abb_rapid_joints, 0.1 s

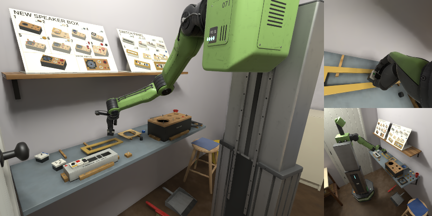R joints -2 43 64 -67 99, 332 -630 873, 2 -11 -99, -15 -98 11, 18, tips 15 31 124, 24 64 125, 7 64 125, -10 43 55. Torso joints 881. Base. Camera 455 365 1271, -41 -88 -25, -91 42 3
MoveAbsJ [-2.3,43.0,64.3,-66.6,99.2], vmax, fine, tool0;
g_MoveTo 18.3;
Set_thumb [14.9,30.6,124.0];
Set_index [24.1,63.5,125.2];
Set_middle [7.1,64.3,124.7];
Set_ring [-10.1,43.0,55.4];
Set_torso [880.6];
Set_base [0.0,0.0,0.0];

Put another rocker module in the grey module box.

MoveAbsJ [2.6,41.0,61.2,-71.9,103.0], vmax, fine, tool0;
g_MoveTo 3.3;
Set_thumb [18.9,61.6,111.0];
Set_index [21.3,46.4,119.1];
Set_middle [5.9,50.2,118.6];
Set_ring [-10.1,42.2,56.0];
